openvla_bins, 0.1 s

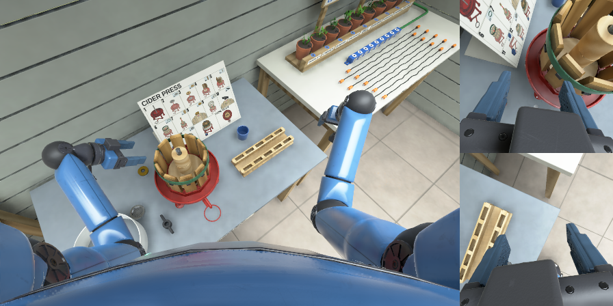R 383 -104 833, 13 14 98, 94 29 -16, 80. L -325 -2 775, 53 -4 85, 66 65 -38, 69. Base. Camera 949, 0 -48 -88

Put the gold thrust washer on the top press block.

128 128 128 128 128 128 218 120 132 144 118 118 129 188 128 128 128
